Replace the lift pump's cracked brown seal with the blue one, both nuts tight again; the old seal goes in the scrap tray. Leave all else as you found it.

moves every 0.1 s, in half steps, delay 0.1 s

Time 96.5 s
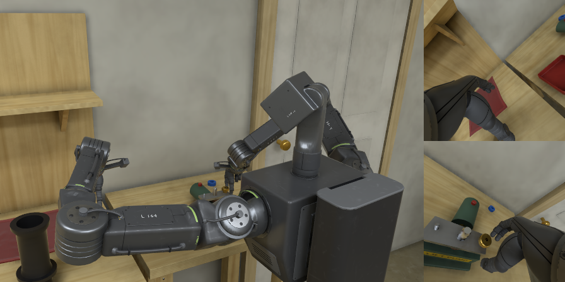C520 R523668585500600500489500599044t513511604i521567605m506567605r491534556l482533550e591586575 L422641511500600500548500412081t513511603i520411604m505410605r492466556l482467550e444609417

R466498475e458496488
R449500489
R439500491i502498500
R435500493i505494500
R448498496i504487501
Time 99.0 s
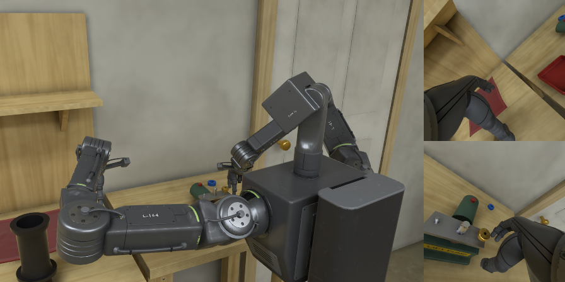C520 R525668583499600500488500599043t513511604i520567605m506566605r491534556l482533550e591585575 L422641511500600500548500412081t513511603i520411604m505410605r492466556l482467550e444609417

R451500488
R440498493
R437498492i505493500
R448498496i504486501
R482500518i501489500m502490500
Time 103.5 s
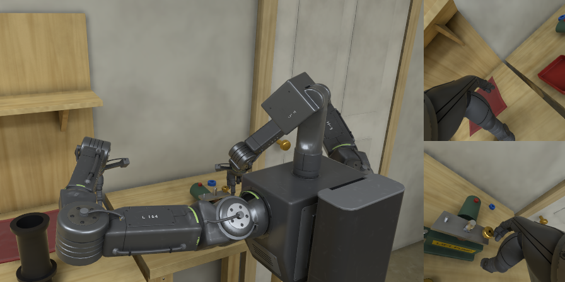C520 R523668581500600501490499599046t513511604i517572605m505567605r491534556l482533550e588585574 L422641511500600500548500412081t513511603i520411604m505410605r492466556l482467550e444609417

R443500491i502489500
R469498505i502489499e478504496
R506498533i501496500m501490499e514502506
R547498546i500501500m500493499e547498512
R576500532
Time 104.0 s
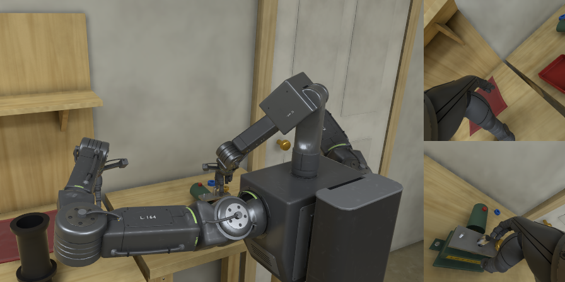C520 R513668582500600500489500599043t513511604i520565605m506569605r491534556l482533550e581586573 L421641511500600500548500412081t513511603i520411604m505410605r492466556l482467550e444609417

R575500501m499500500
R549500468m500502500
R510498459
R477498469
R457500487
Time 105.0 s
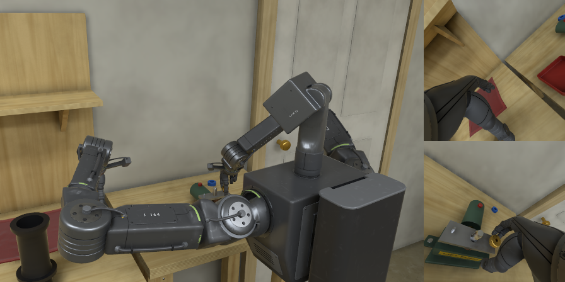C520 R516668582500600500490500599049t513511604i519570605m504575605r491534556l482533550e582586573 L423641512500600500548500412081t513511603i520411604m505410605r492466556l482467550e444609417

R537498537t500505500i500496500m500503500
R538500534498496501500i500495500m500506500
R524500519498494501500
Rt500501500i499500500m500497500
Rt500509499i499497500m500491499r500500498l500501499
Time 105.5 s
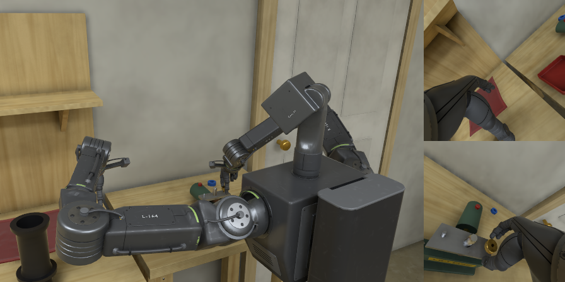C520 R518668586500600500488500599041t513515604i520563605m505573605r491534556l482533550e587587575 L422641511500600500548500412081t513511603i520411604m505410605r492466556l482467550e444609417

Rt500501500i500500501m500496500r500501500l501500500
Ri500499500m500495500
Rm500496500r500500501
Rt500499500m500495500
R502500499t500503500i500499500m500499500
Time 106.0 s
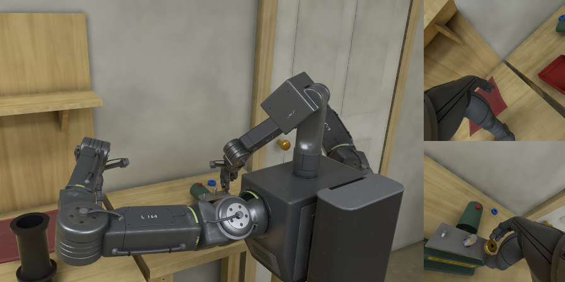C520 R518668586500600500486500599033t513517604i520561605m505565605r492534556l483533550e587587575 L422641511500600500548500412081t513511603i520411604m505410605r492466556l482467550e444609417

Rt501513498i500494499m500496499r500500498l500500498
Rt500502500i500499500m500499500r500500499l500500499
Rt500496500i500502500m500499500r500500501l499500500
Rt499493501i500504501m500500501r500500501l500500501
Rt500501501i500498501m500498501
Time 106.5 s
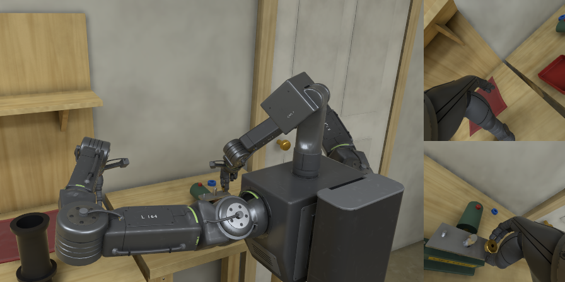C520 R518668586500600500486500599027t513521604i520559605m505562605r492534555l482533549e587587575 L422641511500600500548500412081t513511603i520411604m505410605r492466556l482467550e444609417

R503500501500498500500t500504500i500496500m500496500
R503500501500494500500t500506500i500494500m500495500
Rt500506500i500494500m500494500
Rt499500500i500495500m500495500
Ri500500499m500495500
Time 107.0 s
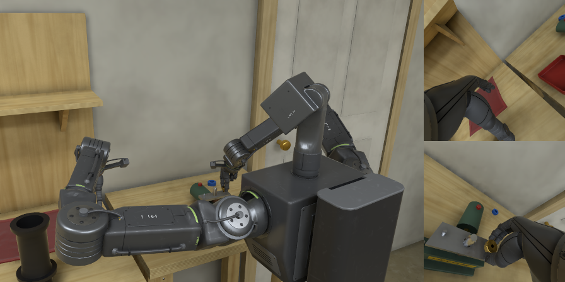C520 R518668586500600500484500599022t513522605i520556606m505557605r492534556l482533550e588587575 L422641511500600500548500412081t513511603i520411604m505410605r492466556l482467550e444609417

Rt500508498i500495499m500497499
R502498499500494500500t502519494i499491497m500494497r500500498l500500498
R504496498500488500500t502523493i499489497m500492496l501500498
R502494499501486502500t502521493r500500497e508494498
R503494501501486502500t501521493i498489497l501500498
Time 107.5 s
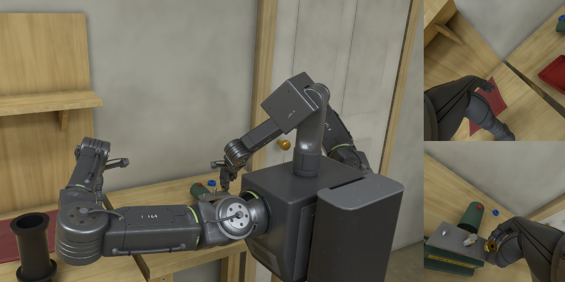C520 R518668587500600500482501598019t513523604i520555605m505555605r492534555l482533549e588587575 L422641511500600500548500412081t513511603i520411604m505410605r492466556l482467550e444609417

R502494499501488502500t501524491i498487496m499490496r500500498
R502494499t501526490i497486495m499489495r500500498l500500498
R502492499500494500500t501528489r500500498l500500498
R503492501i497485495m500489495r500500498
R504486500t503527489r500500498l500500498
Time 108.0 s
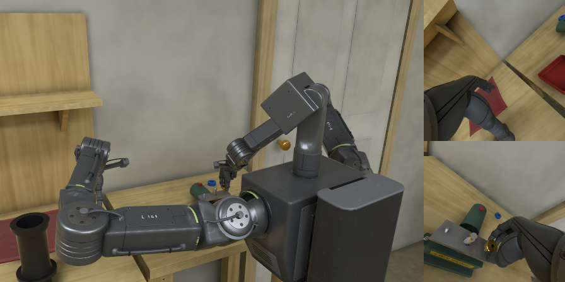C520 R518667586500600500474500596018t512524604i520554606m504554605r492533551l482533546e590586575 L422641511500600500548500412081t513511603i520411604m505410605r492466556l482467550e444609417

R504480500
hold
Rr500501498l500501499
R502496499
R502498499
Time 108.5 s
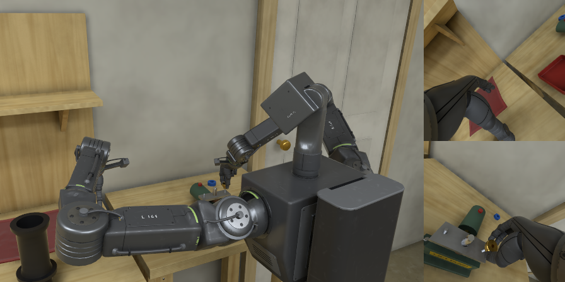C520 R518665587500600500473500596018t512524604i520555606m505554605r492534549l482533544e591585575 L422641511500600500548500412081t513511603i520411604m505410605r492466556l482467550e444609417

hold
hold
R523504492500498500500 L523498513t500495501i500508501m500506500
R545514487500492500500t504526490m500488495r500501499l500501500 L544498531t500489501i500514501m500511500
R576534481500486500500e568524518 L575500556t500489501i500514501m500512500
R596552477500480500500e592546524 L595502574t500489500i500504500m500511500
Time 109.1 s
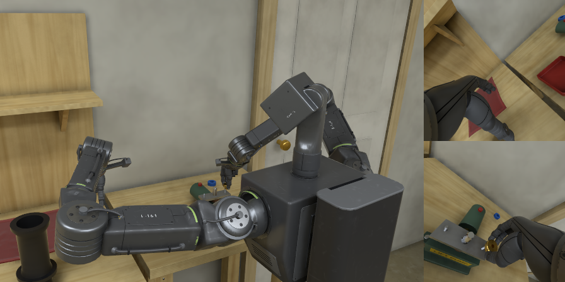C520 R520665586500600500472500596018t512524604i520555606m505554605r492534548l482534543e593585575 L424641513500600500548500412075t513505604i520419605m505416605r492466556l482467550e444608418

R605570472500476500500e604572526 L608504585t500495500i500504500m500505500
R602582471500474500500e612598525 L612506588i500499500m500501500
R587588472500478500500e600606518 L615508589t500492500i500505500m500504500r500500499l500500499e493448607
R570586479500482500500e580600510 L614510587t500498500i500501500m500502500l500501500e499450614
R544572486499488498500e550578505 L614512587t500490500i500504500m500505500r500500499l500500499e507454621
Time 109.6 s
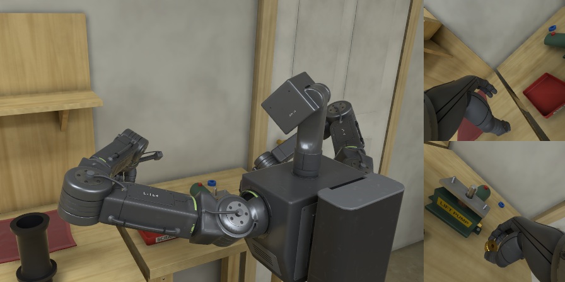C520 R539679581500600500457500590018t512524604i520555606m505554605r492535547l482535543e614599580 L444642529500600499548500412056t513495605i520426606m505426605r492466556l482467550e442597434

R523552492e526556502 L611514586t500502500i500499500m500499500l500500501e517454627
R509530495e508532503 L611516586m500499500e525460629
L611518586e533466632
L611520586e543474633
L610524585e549484632
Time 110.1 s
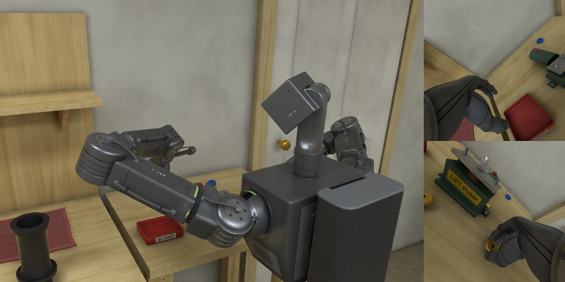C520 R545690579501600500452501588018t512524604i520555606m505554605r492535547l482535543e620611581 L467645548500600499548499412053t513493605i520427606m505427605r492466555l482467551e445587460

L610526585l500500499e556494629
L607532584e564502627
R502498499501500502500 L607538584
L605544583
L600554578
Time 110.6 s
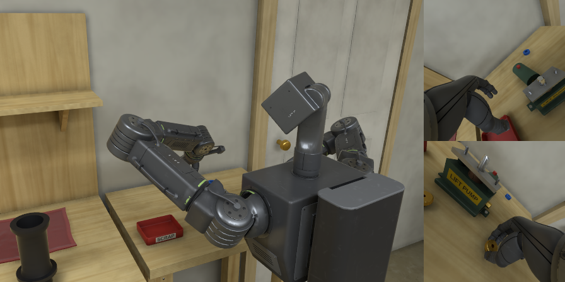C520 R545690579500600500452500588018t512524604i520555606m505554605r492535547l482535543e620611581 L489651566500600499548499412054t513494605i520427606m505427605r492466555l482467550e457586486

L593566573r500500501e576542602
L575580557
L555588544
R498500496 L531578524
L512560510t500497500i500501500m500503500
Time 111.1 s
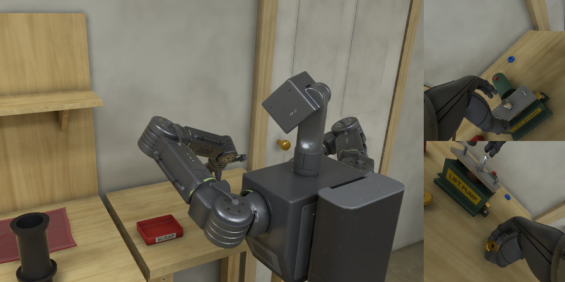C520 R545690580500600500452500588018t512524604i520555606m505554605r492535547l482535543e620611580 L507665580500600499548499412054t513494605i520427606m505427605r492466556l482467550e471594506

L500536500t500495500i500504500m500505500
L498520496m500505500
Lt500496500i500504500m500505500
Lt500496500i500504500m500505500
Lt500496500i500505500m500505500
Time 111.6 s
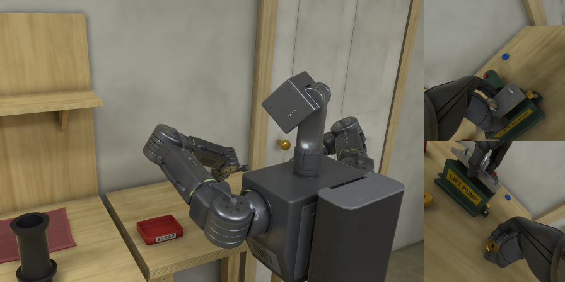C520 R545690579500600500452500588018t512524604i520555606m505554605r492535547l482535543e620611581 L509674582500600500548500412045t513489605i520431606m505433605r492466556l482467550e472599509

Lt500496500i500505500m500505500
Lt500496500i500505500m500501500
Lt500501500i500506500
Lt500495499i500503499m500503499
Lt501483496i499508498m500509497r500500498l501500499
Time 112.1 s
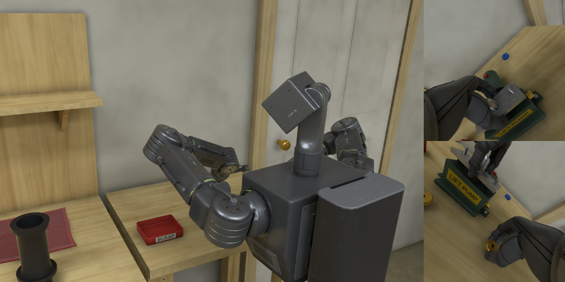C520 R545690579500600500452500588018t512524604i520555606m505554605r492535547l482535543e620611581 L508674582500600500548500412038t513487605i520437606m505436606r492466556l482467550e472599509

R498498496 L495498496t502472493i499513497m499514496l501500498
L495498496t502470491i499515496m499515495r500500497
L495498496t502470491i499516496m499516495l501500498
R498500496 Lr500500498l500500498
Rt504526490i498484494r499501500 Lr500500498l500500498
Lr500500498l500500498
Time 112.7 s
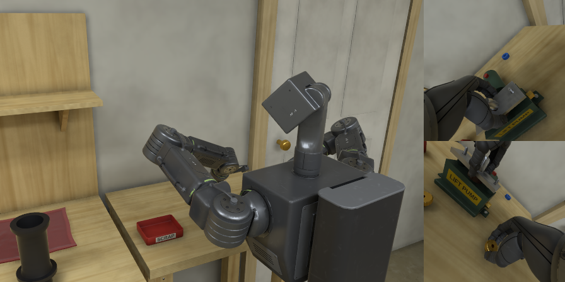C520 R545690579500600500452500588018t512524604i520555606m505554605r492535547l482535543e620611581 L508674582500600500548500412034t513485604i520438605m505438605r492467553l483467547e472600509

R498498496
Rt502516495i498490497m500493497 L498492496r500500498l500499498
R498498496500496500500t500503500i499499500m500499500 L498474496
Rt500499500i500501500m500501500e508510498 L498456496e503474492
R501498497500496500500t500499500i500502500m500502500 L497440495r500499498l500499499e503464489
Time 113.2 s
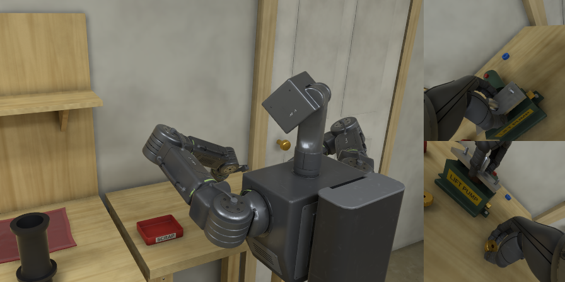C520 R545690579500600500452500588018t512523605i520554606m505554605r491536547l482535543e620611581 L508674582500600500548500412034t513485605i520438605m505438605r492467550l482467545e472599509

R500490496t500499500i500502500m500502500 L496428493
R498468496t500498500i500503500m500502500e512494496 L493410490
R492438497t501493500i500507500m500507500r501499502l500500501e512480493 L482396482
R481404499t501489500i500511500m500512500r500499503l500500503e507460492 L463386468t502470490m500515495r499499499
R464386501t500490500i500511500r500499503l500499503e485434492 L444392450
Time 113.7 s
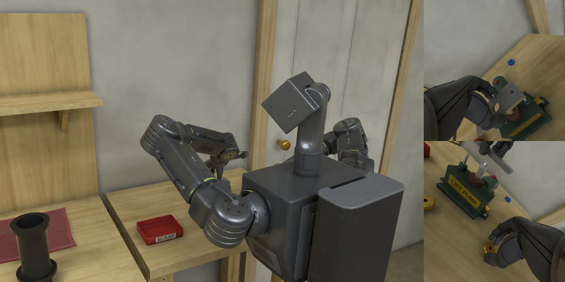C520 R544686579500600500451500587027t512519605i520559606m505559605r491536548l482535543e622611580 L507659581500600500548500412034t513485605i520438605m505438605r492466548l482465543e471591504

R439382500500502500500r500499505l501498503e455424496 L424408434
R415394502m501502500l501498503 L409430421
R393414502r500499504l501499503 L399450415
R379442502r500500502 L394468411
R372480502500502500500r500500502 L393484409498500501500e433508386
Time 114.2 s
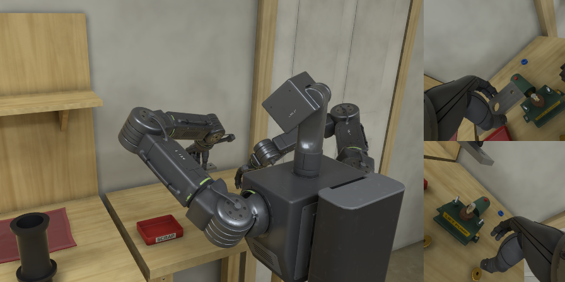C520 R532664580500600500451500587048t512509605i520570606m505569605r492534554l482532549e613597579 L492642569500600500548500412034t513485604i520438605m506438605r491465547l482465543e459582487

R379518502i500499500l500500501 L393494407e439516383
R403556501 L393502407e445526382
R436576500 L393508407e450534379
R469574501 L395516408
R491556500t501503500i500497500m500495500 L396518410
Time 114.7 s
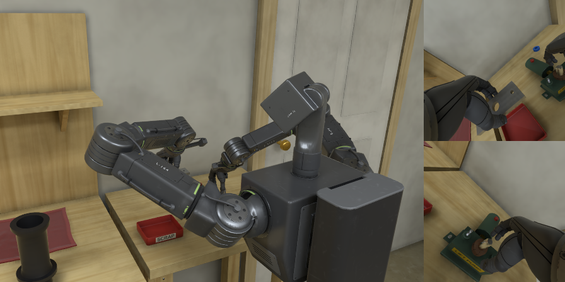C520 R509668581501600499452501588048t512509605i520569606m506569605r492534556l482532550e590598580 L470640550500600500548500412034t513485604i520438605m506438605r491465547l482465543e446586463

R500534500t501504500i500496500 L398524409
Ri500495500m500495500 L396526410
Rt500504500i500494500m500495500 L397530412e491562392
Rt500504500i500494500m500495500 L397530412e500562396
Rt500504500i500493500m500495500 L398532414e506564400
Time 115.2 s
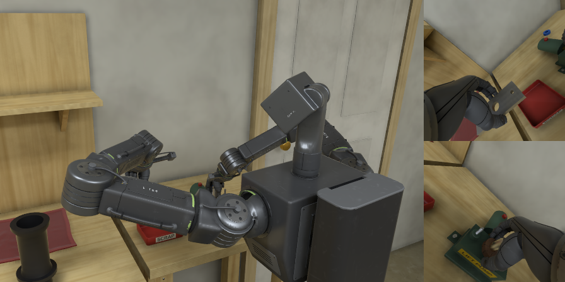C520 R508675581500600500452500588038t513513605i520564606m506563605r492534556l482532550e587603580 L449645532500600500548500412034t513485604i520438605m506438605r491465547l482465543e441598438

Rt500505500i500493500m500499500 L401534414e512564410
Rt500505500i500493500 L403536415e516560419
Rt500503499i499496499m500497499 L413534424
Rt501514496i498491497m499491497r500500498l500501499 L431528437
Rt501522494i498487496m499487496l501500498 L453518457t504470490i498515496r500499499
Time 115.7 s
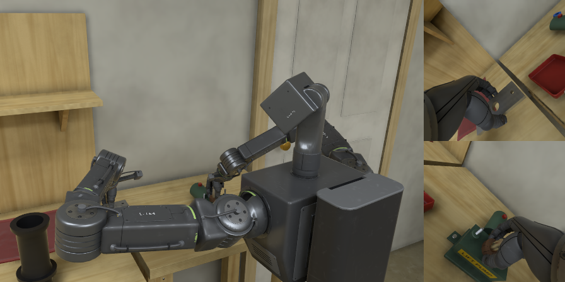C520 R508675581500600500452500588030t513517605i521558606m506561606r492534556l482532550e587603580 L428653515500600500548500412034t513485604i520438605m506438605r491465547l482465543e443611419

Rt502524493i498486496m499487496r500500497 L476508476
Rt501520494i498488496m500489496l501500498
Rt501521494i498488496r500500498l501500498
Rt501524492i498486495m500488495r500500498
Rt501527491i498485495m500486495r500500498l500500498
